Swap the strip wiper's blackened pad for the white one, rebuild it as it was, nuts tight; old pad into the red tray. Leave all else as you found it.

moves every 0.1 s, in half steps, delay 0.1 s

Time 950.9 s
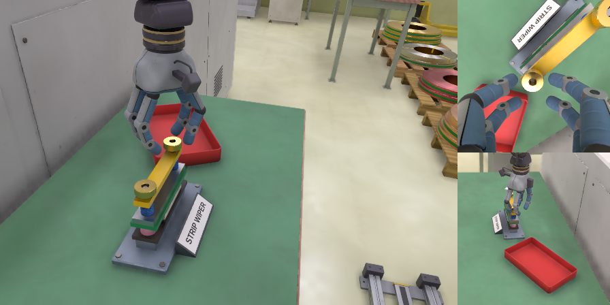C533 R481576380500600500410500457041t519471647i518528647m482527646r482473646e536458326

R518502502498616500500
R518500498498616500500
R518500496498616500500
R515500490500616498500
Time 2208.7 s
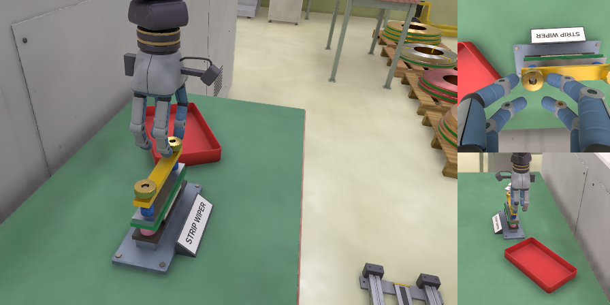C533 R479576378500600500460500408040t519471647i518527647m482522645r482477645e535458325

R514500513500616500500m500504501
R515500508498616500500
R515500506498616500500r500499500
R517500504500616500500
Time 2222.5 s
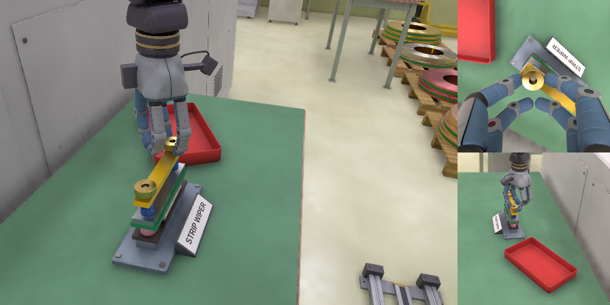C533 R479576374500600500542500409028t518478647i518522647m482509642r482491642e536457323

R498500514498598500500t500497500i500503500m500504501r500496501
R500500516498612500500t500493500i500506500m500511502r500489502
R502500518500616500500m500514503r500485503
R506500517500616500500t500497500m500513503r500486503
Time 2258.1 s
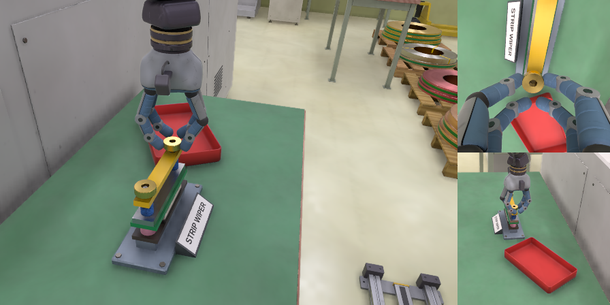C533 R483576380500600500401500488024t519479647i518520647m482509644r482489644e537458326

R483500492500382500500i502490497m500501500r500499500
R484498488502382500500t499508497i502489496m500499500r500501500
R488500485502382500500t500510496i502486495m500497499r500503499
R492500485502382500500t500511496i502486495m500496499r500504499
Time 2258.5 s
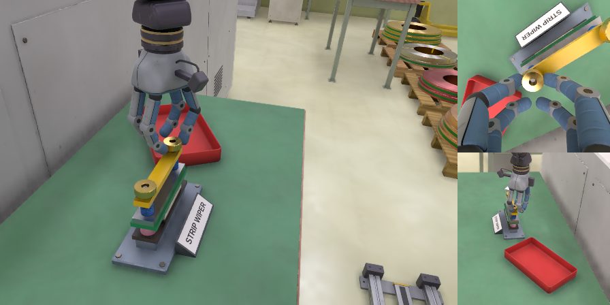C533 R480576378500600500449500414024t519479647i518519646m482509643r482490643e535458325

R492500485500382502500i502487496
R498500482500382500500i502487496m500499500r500501500
R500498482500386500500i502486495m500499499r500501499
R502500484502404500500i502486495
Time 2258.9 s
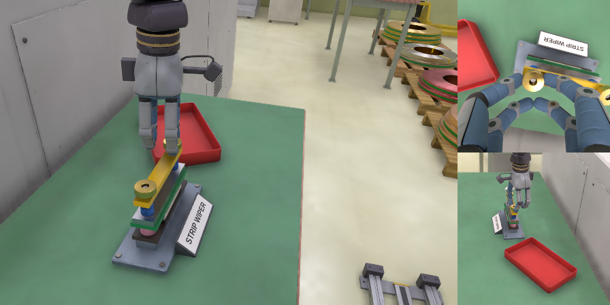C533 R479576375500600500528500404024t519480646i518520646m482507643r482492643e535457323

R505500489500428500500t499509497i502487496m500501500r500499500
R503500494500460500500i502487496
R502500498t499510496i503487495m500500501r500500501
Rt499511497i503486495m500499500r500501500
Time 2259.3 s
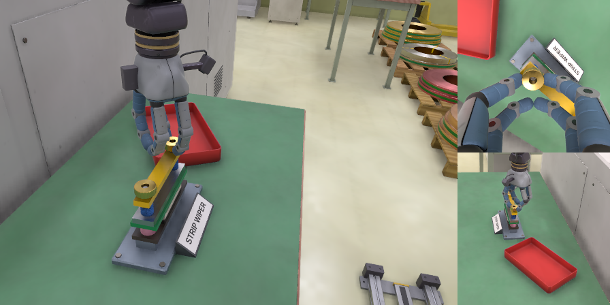C533 R480576373500600500558500418024t519479647i518519646m482508643r482491643e536457322

Rt499511496i503486495
Rt499508497i502490496
R500500500500504500500t500503499i501496499
R498500502500512500500t501500500i500501500m500501500r500499500
R498500504500528500500t500499500
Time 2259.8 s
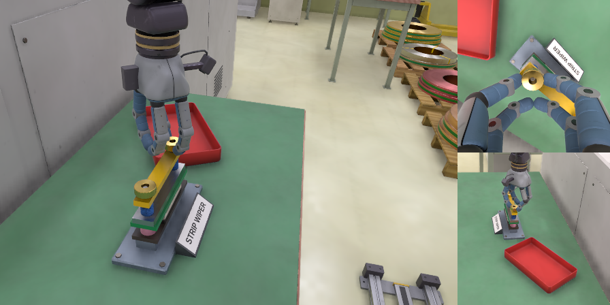C533 R480576373500600500555500416026t519478647i518520646m482507643r482492643e536457322

R497500506500546500500i500501500m500502500r500498500
R497500510500572500500t500499500m500502501r500498501
R498500514498596500500t500497500i500503500m500504501r500496501
R500500516498610500500t500493500i500507500m500511502r500489502
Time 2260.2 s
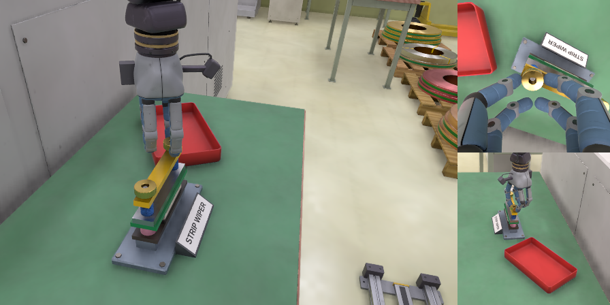C533 R479576375500600500510500401029t519476647i518522647m482509643r482490643e535458323

R502500518500614500500m500516503r500485503
R506500515500612500500t500497500i500504500m500515503r500486503
R508500515500612500500
R512502513498614500500t500501500m500505501r500495501
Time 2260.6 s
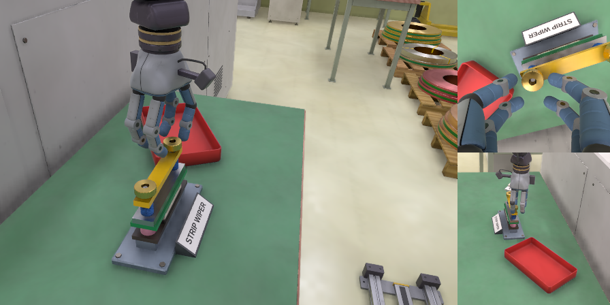C533 R480576379500600500437500423041t519471647i518528647m482525646r482475646e536458325

R513502511498614500500m500503500
R517500506498612500500
R517500504500612500500r500499500
R518500502500614498500
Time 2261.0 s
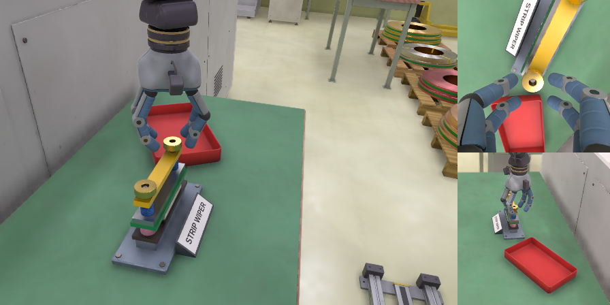C533 R483576380500600500400500491040t519471647i518528647m482528646r482473647e537458326

R516500498498614498500
R515500494498612500500
R515500490500612500500
R513500488500614500500
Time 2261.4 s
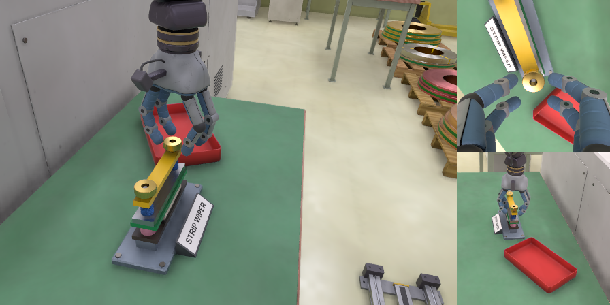C533 R486576379500600500424500564040t519471647i518528647m482528646r482472647e539457325

R509500487500606500500
R505500491500570500500
R502500496
hold
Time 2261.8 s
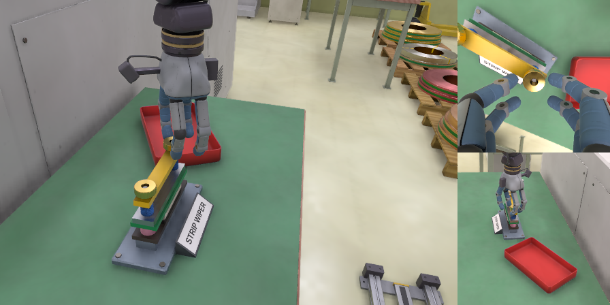C533 R487576377500600501465499594040t519471647i518528647m482528646r482472647e540456323

hold
Rt500504500i500496500m500497500r500504500
Rt500506500i500495500m500493500r500505500
Ri500495500m500495500r500505500
Rt500506500i500495500m500495500r500505500
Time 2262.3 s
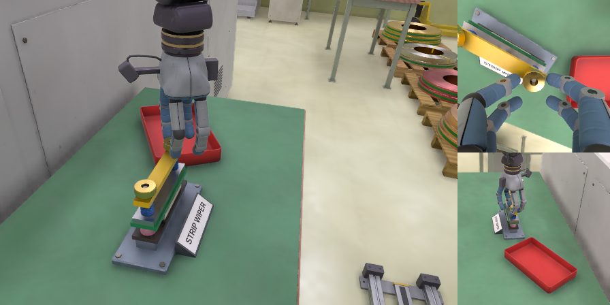C533 R487576377500600501464499593031t519476647i518524647m482523646r482476647e540456323

Rt500505500i500495500m500495500r500505500
Rt500502499i500497499m500498499r500502499
Rt500505498i500492497m500493498r500507498
Rt500509496i500486495m500489496r500511496
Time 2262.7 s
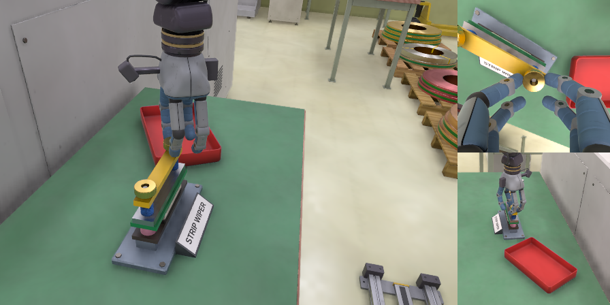C533 R487576377500600501464499593027t519479647i518522647m482520646r482480646e540456323

R500500500500496500500t500510496i500485495m500488496r500512496
R500500502500486500500t500511497i500484495m500490497r500510497
R498498504500468500500i500484495r500506498
R497498506500450500500t499511497i500483495
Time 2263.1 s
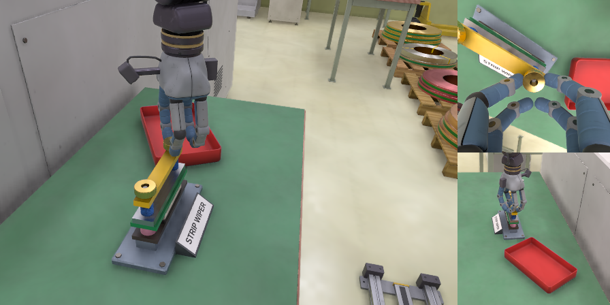C533 R487576378500600501459499591024t519480646i518521646m482508642r482492642e540456324

R493500509500426500500t499512496i500483494m500497499r500503499
R489500511500404500500t499510496i500485495m500499500r500501500
R487500510500388500500t499508497i500488496m500502501r500498501
R485498508502384500500t499507498i500489497m500504502r500496502
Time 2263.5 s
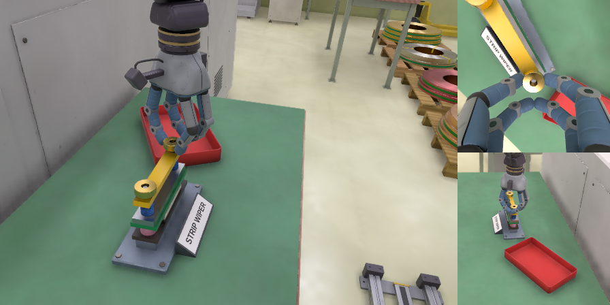C533 R485576379500600500412500547023t519481646i518520646m482507642r482493642e538457325

R485498506502382502500t499506498i500491497m500504501r500496501
R482500500500382500500m500504501
R482500500500382500500i500492498r500497501
R481500496502382500500t499508497i500491497m500501500r500499500
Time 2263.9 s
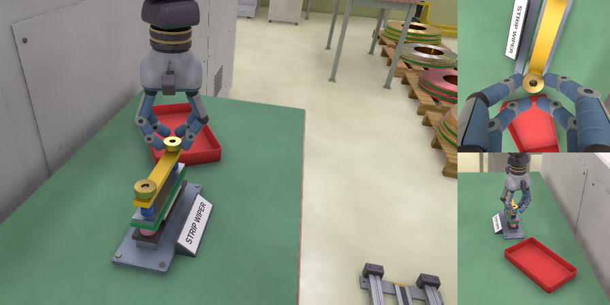C533 R482576380500600500403500477025t519480647i518520646m482511644r482489644e537458326

R485500492502384502500t499510497i500488496m500497499r500502499
R484500488502384502500t499512496i500485495m500494498r500506498
R490500485500382500500t500509497i500489496m500498499r500502499
R492498485500382500500t500510497i500488496m500498500r500502500
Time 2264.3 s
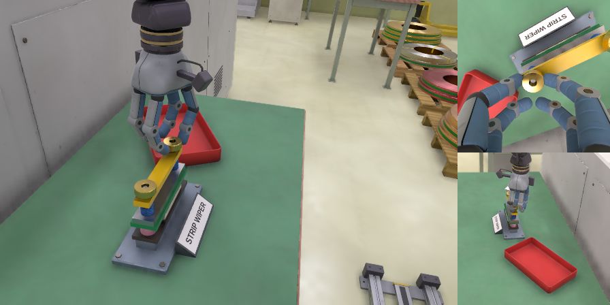C533 R479576378500600500459500409024t519480647i518520646m482508643r482492643e535458325

R496500482500384500500t500508497i500491497m500502501r500498501
R500500482502384502500i500490497
R500500484502394502500t499509497i500490497m500501500r500499500
R504500485500414500500t499507498i500491498m500502501r500498501
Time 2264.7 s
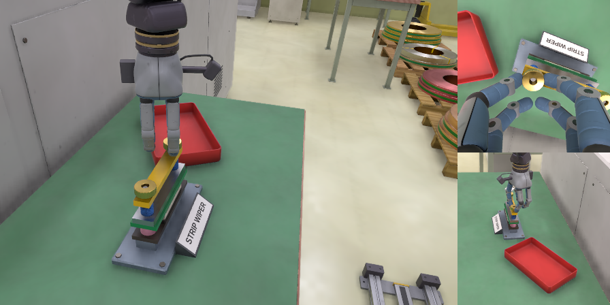C533 R479576374500600501536501407025t520479647i518520646m482509643r482490643e536457323

R503500492500444500500t499509497i501489497m500501500r500499500
R499500494500474500500t499510497i501488496m500498499r500502499
Rt499508497i501492497m500502500r500499500
R500500500i501491497m500501500r500499500
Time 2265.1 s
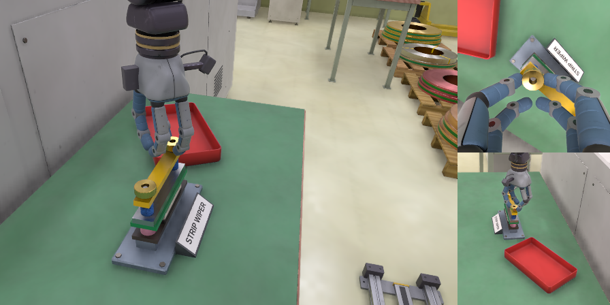C533 R480576373500600500558500419024t519479647i518520646m482511643r482490643e536457322

Rt499509497i501490497m500500501r500500501
R500500500500504500500t500505499i500495499m500499500r500501500
R500500500500508500500t501500500i500499500
R498500502500520500500t500499500i500501500m500500499r500500499
R496500504500534500500m500501500r500499500
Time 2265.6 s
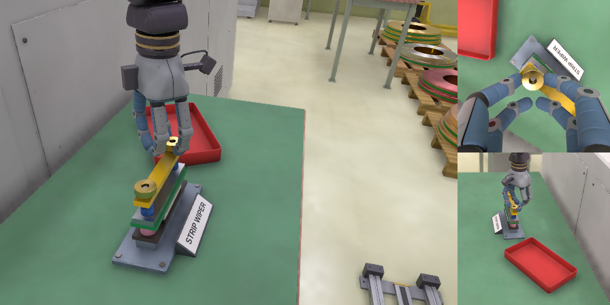C533 R479576373500600500552500415027t519478647i518521647m482510643r482491643e536457322

R497500508498560500500t500499500i500501500m500502500r500498500
R497500512498588500500i500501500m500502500r500498500
R500500516500608500500t500495500i500505500m500506501r500494501
R500500518500614500500t500493499i500507500m500513502r500487502
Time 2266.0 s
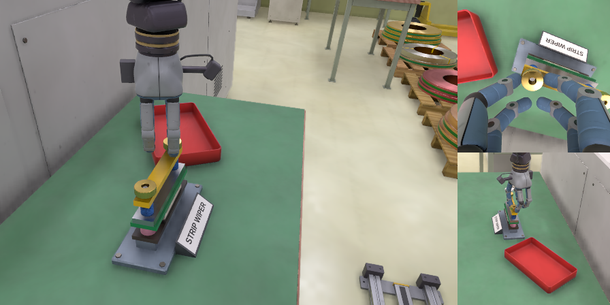C533 R479576376500600500499500400031t519476647i518523647m482512643r482488643e535458324

R504500518498616500500i500505500m500514503r500486503
R508502515498616500500t499498500i500503500m500511503r500488503
R512500513500616498500t499501500m500507501
R514500513500616498500
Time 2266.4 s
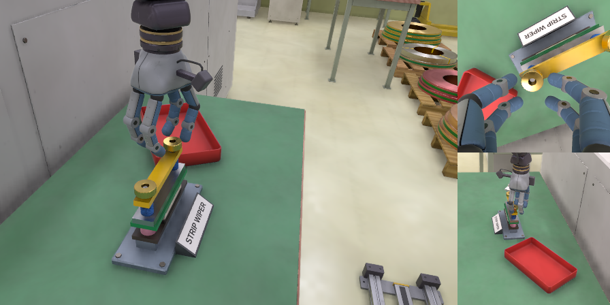C533 R480576379500600500427500432041t518471647i518528647m482526646r482474647e536458325

R515500510498616500500t500501500m500502500r500498500
R517500506498616500500
R518500500500616500500
R518500498500616500500
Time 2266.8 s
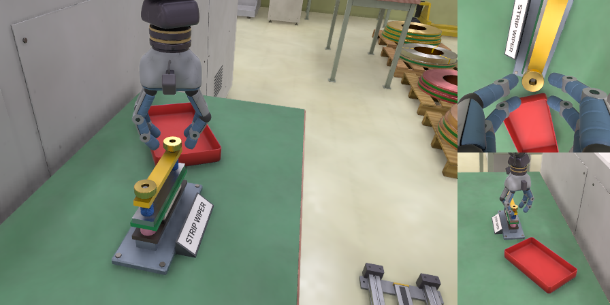C533 R484576380500600500400500506040t518472647i518528647m482528646r482472647e537458326

R517500494500616500500
R515500492498616500500
R513500488498616500500
R511500487498616500500
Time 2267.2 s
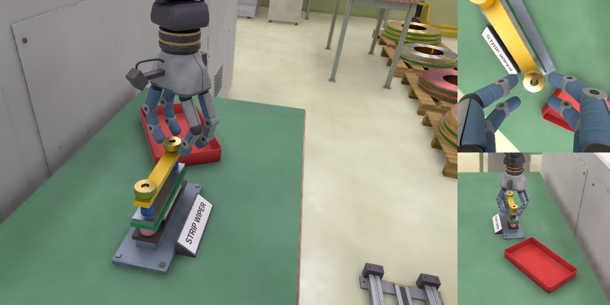C533 R487576379500600500436500577040t518472647i518528647m482528646r482472647e539456324

R506502483500616498500
R504500483500616498500
R500500482500616500500
R498500482498616500500
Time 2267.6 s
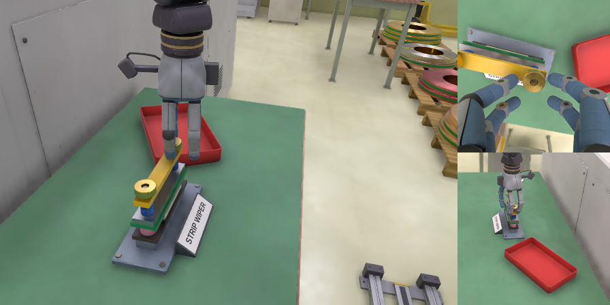C533 R488576376500600500502500600040t518472647i518528647m482528646r482472647e540455323

R492500483498616500500
R490500487498616500500
R488500487500616500500
R485500490500616500500
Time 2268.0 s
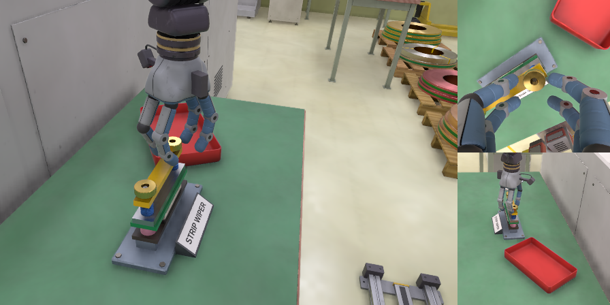C533 R486576372500600500580500560040t518472647i518528647m482528646r482472647e540455321

R483500494500616500500
R484500498498616500500
R482500500498616500500
R482500502498616500500
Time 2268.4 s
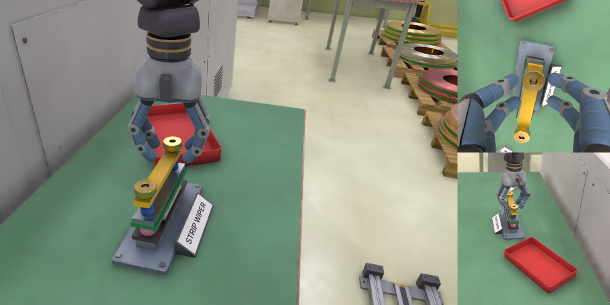C533 R482576371500600500599500483040t518472647i518528647m482528646r482472647e538455321

R486502504500590498500
R494500503500548500500
hold
hold
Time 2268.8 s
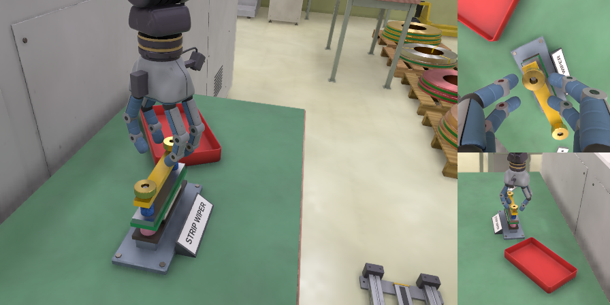C533 R481576372500600500583501444040t518472647i518528647m482528646r482472647e537456321

hold
Rt500503500i500496500m500497500r500504500
Rt500507500i500495500m500493500r500505500
Rt500505500i500495500m500496500r500505500
Rt500505500i500495500m500496500r500505500
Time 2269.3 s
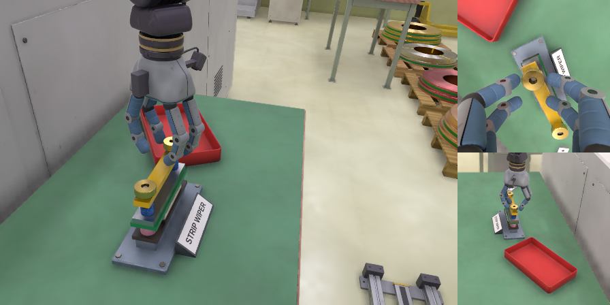C533 R481576372500600500583501445032t518476647i518525647m482524646r482475647e537456321

Rt500505500i500495500m500496500r500505500
Ri500495500m500496500r500505500
Rt500502499i500496499m500497499r500503499
Rt500506497i500489496m500492497r500508497
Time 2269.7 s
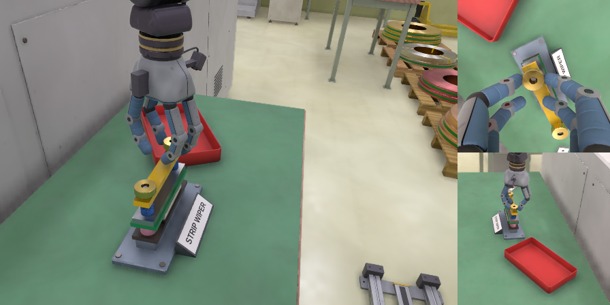C533 R481576372500600500583501445026t518479647i518521647m482519646r482481647e537456321

Rt500511496i500483494m500487495r500513495
Rt500512496i500484494m500488496r500513495
R500500500500496500500t500513496i500483494m500490497r500510497
R502500500500486500500i500483494m500495499
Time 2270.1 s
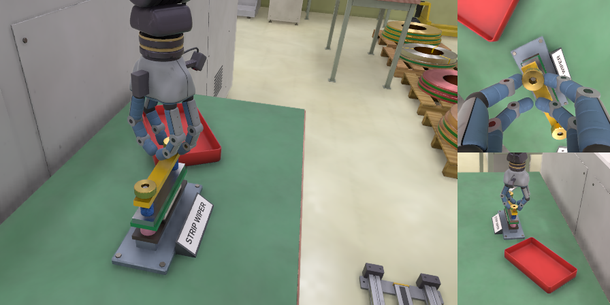C533 R481576372500600500584501446024t518480646i518520646m482508642r482494642e537456321

R504500498500470500500
R508500497500450500500t500511496m500498499r500501499
R512500497500426500500t500510497i500485495m500500499r500499500
R516500498502402500500t499509497i500487495m500502500r500498500
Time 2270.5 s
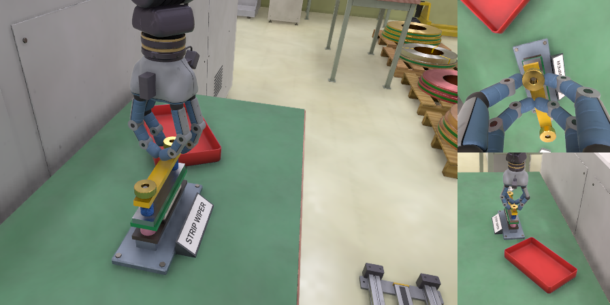C533 R482576371500600500597500476024t519480646i518520646m482507642r482493642e538456321

R516500500502388500500t499508497i500488496m500502501r500498501
R517500504502382500500m500502501
R515498508500380500500t500509497i500487496m500500501
R513498511500380500500t500510497i500485495m500498499r500502499
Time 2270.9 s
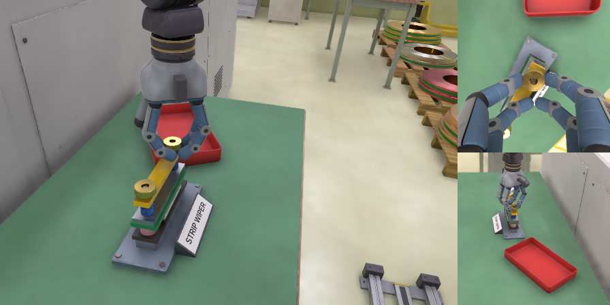C533 R486576372500600500585500553024t519480646i518521647m482509643r482492643e539455321

R512500515500382500500t500511497i500483495m500497499r500503499
R510500515502382500500t499510497i500484495m500498499
R508500515502380500500t499509497i500485495m500499500r500501500
R502500516500380502500t499507498i501490497m500504502r500496502
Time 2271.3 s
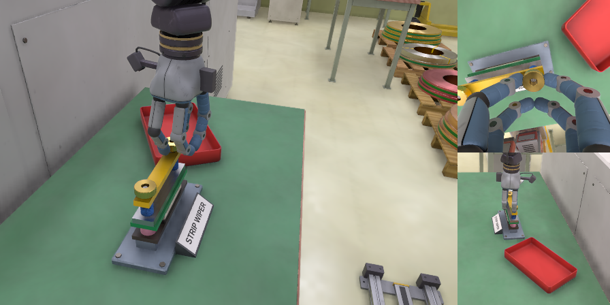C533 R488576375500600501519499598024t519480647i518521647m482508642r482493642e540455322

R496500519500380500500t499506498i501490497m500505502r500495502
R498500516500380500500t499505499i501491498m500505502r500495502
R492500515502380500500t499504499i501494498m500506502r500494502
R491500513502382500500i501493498m500504501r500496501
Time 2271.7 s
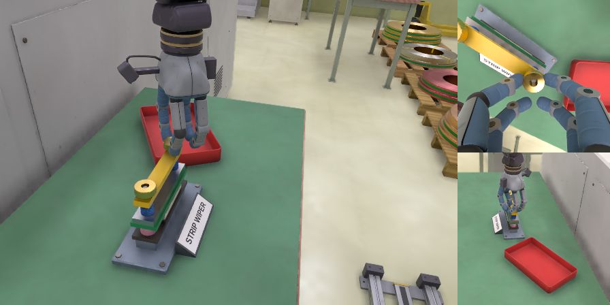C533 R487576378500600500449500586025t519480647i518521647m482512644r482489644e540456324

R485500510502382500500i501494498
R483500508500382500500i501493498
R483500506500380500500i501493498
R482500502500380500500t500505498i501493498
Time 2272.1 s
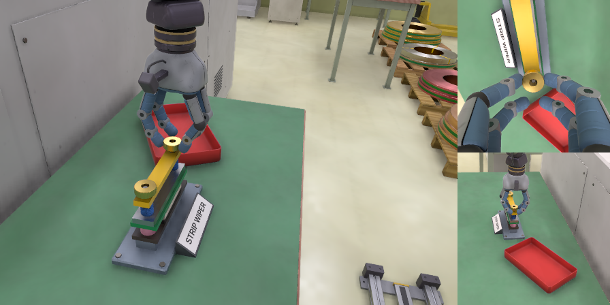C533 R484576380500600500401500510025t519479647i518521647m482515645r482485645e537458326

R482500498502382502500t500506497i501491497m500498499r500502499
R483500494502382502500t500508497i501490496m500496498r500504498
R485500490502382500500t499506498i501493498m500499500r500501500
R485500490502382500500t499508498i501491498m500498500r500502500
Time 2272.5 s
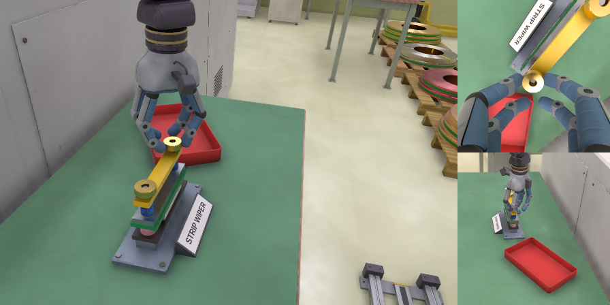C533 R480576379500600500425500434025t519479647i518520646m482513644r482488644e536458325

R490500483500382500500t499506498i501492498m500500501r500500501
R492498483500382500500t499508498i501491498m500499500r500501500
R498500482500382500500t500509497i501490497m500498499r500502499
R500500482500380500500t500510497i501489496m500497498r500503498
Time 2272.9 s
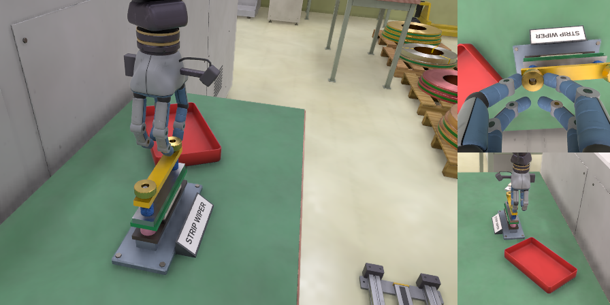C533 R479576376500600500498500400025t519479647i518520647m482513645r482488645e535458324

R502500484500392502500i501488496m500496498r500504498
R505500487502416502500t499508498i501491497m500501500r500500499
R505500491502446500500t499509497i501489496m500499500r500501500
R502500496500474500500i501489496
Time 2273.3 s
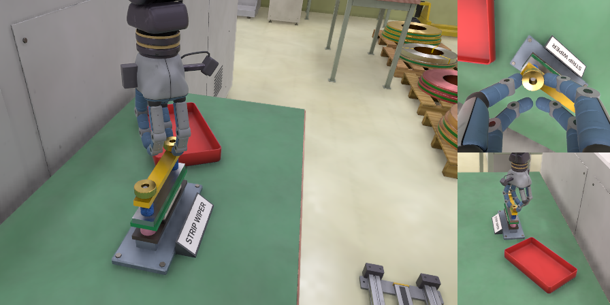C533 R480576373500600501555501417025t519479647i518520647m482511643r482490643e536457322

Ri502489496
Rt500510496i502488496m500498499r500502499
Ri502487495
R500500500500502500500t500505499i501493499m500499500r500501500
R500498500500508500500t499500500i500500501m500501500r500499500
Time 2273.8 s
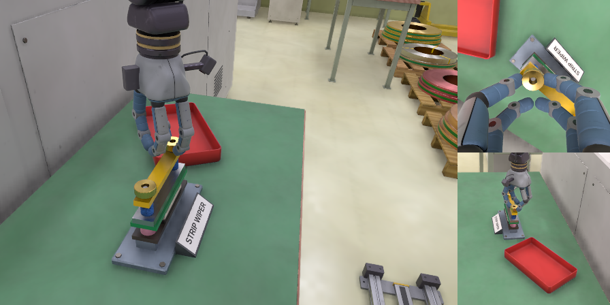C533 R480576373500600500557500418024t519479647i518520646m482509643r482492642e536457322

R498498502500520500500t500499500i500501500m500502501r500498501
R496500504500536500500r500498501
R497502508500558498500t500500499i500501499m500502500r500497500
R497500512500582498500t500499500i500501500m500503500r500497500
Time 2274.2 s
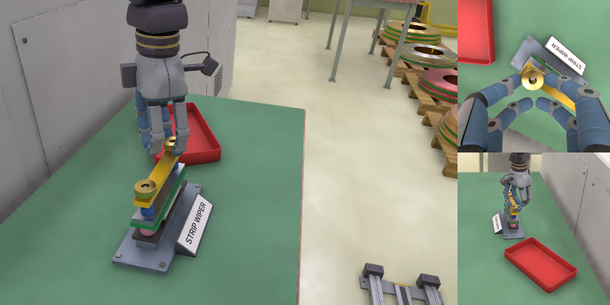C533 R479576374500600500536500407028t519477647i518521647m482510643r482490643e536457323

R498500516498600500500t500495500i500505500m500506501r500494501
R500500516498608500500t500492500i500507500m500513502r500486502
R504502516500610500500t500494500i500506500m500513503r500486503
R508500515500608500500t500499500m500511502r500488502
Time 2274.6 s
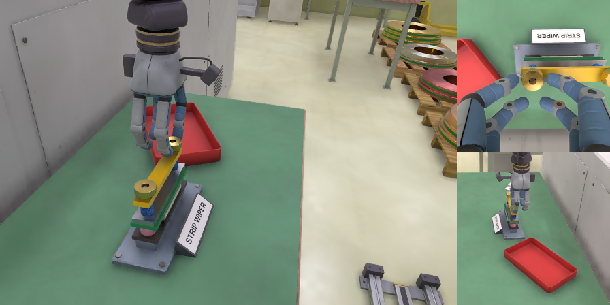C533 R479576377500600500474500403039t519471647i518526647m482518644r482482644e535458324

R510500515500608500500m500507502
R512500513498608500500m500504501
R513502509498608500500r500498501
R515500506498608500500
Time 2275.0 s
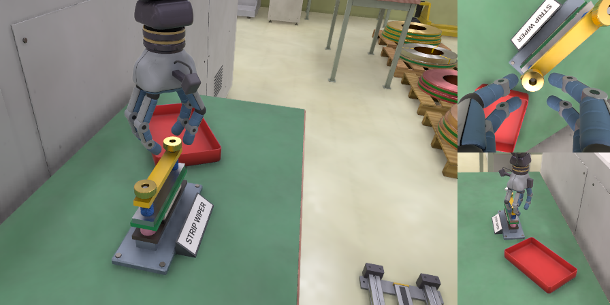C533 R481576380500600500410500456040t519472647i518528647m482527647r482473646e536458326

R516500502500608498500
R518500500500610498500
R516500498500610500500
R515500494498608500500
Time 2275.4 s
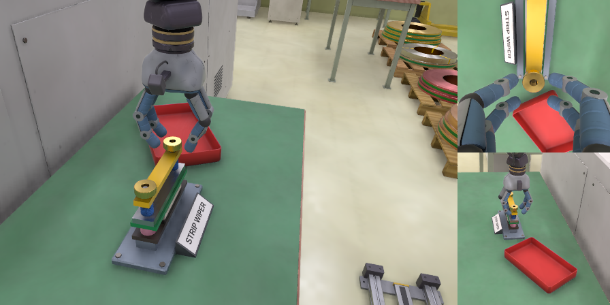C533 R484576380500600500402500522040t519472647i518528647m482528647r482472647e537458325

R513500490498608500500
R513500488500608500500
R509500487500608500500
R506500485500608500500
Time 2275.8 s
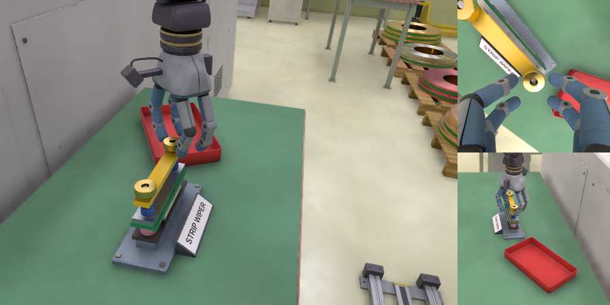C533 R487576378500600500452500588040t519472647i518528647m482528647r482472647e540456324

R505500487498586500500
R503500494500546500500
hold
hold
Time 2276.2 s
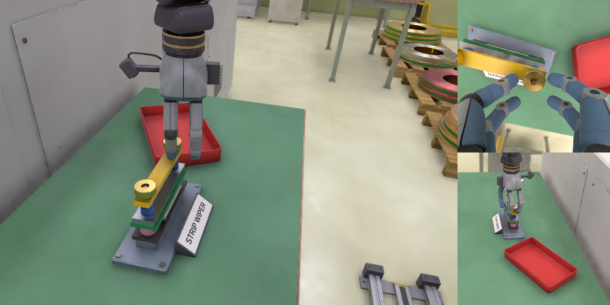C533 R488576376500600500490500599040t519472647i518528647m482528647r482472647e540455323

hold
Rt500504500i500496500m500496500r500504500
Rt500506500i500495500m500495500r500505500
Ri500495500m500495500r500505500
Rt500506500i500495500m500495500r500505500
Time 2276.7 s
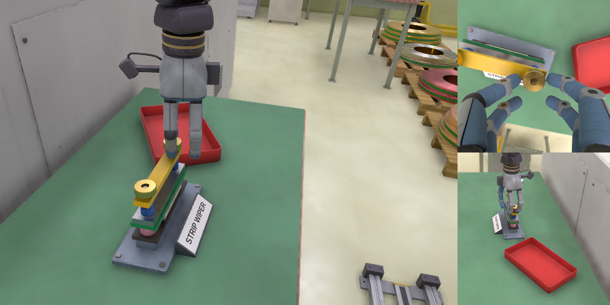C533 R488576376500600500489500599031t519477647i518524647m482524647r482476647e540455323

Rt500505500i500495500m500495500r500505500
Rt500502499i500498499m500498499r500502499
Rt500505498i500492498m500493498r500507498
Rt500509496i500486495m500488495r500513495
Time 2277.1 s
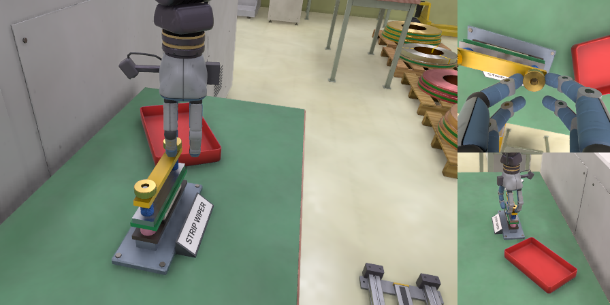C533 R488576376500600500489500599027t519479647i518522647m482520646r482480646e540455323

Rt500512496i500483494m500485495r500515495
Rt500511496m500489496
R500498500500496500500t500512496i500482494m500493498r500507498
R498498502500486500500m500497499r500503499
